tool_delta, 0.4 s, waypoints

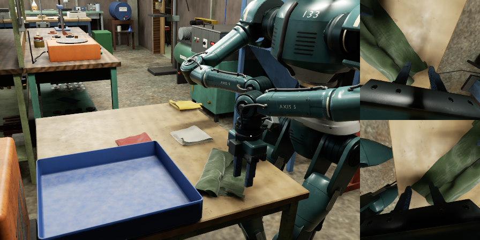R 231 470 922, -1 100 1, -79 0 -61, 44. L 177 467 762, -1 100 0, 41 0 -91, 44. Base. Camera 518, 1 37 93, 100 -2 0

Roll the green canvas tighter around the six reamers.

R497493503500501452500 L494507502500501548500 B500500500
